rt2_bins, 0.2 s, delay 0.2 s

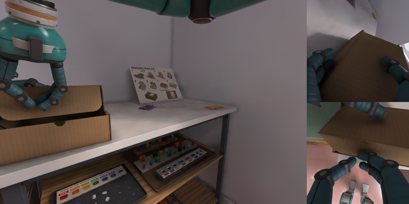R 518 40 909, 38 17 -91, 27 -96 -7, 2, tips 0 -11 145, 12 7 145, -12 9 147. L 650 45 879, 2 -90 -43, -65 -34 68, 92, tips 0 55 146, 12 -53 147, -12 -55 147. Base. Camera 175 -45 954, 86 -47 -18, -48 -88 0

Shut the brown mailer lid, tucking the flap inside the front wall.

0 127 128 122 128 128 128 243 128 128 128 128 129 129 128 128 128 126 128 127 133 120 122 69 128 128 128 128 128 128 128 129 128 128 128 128
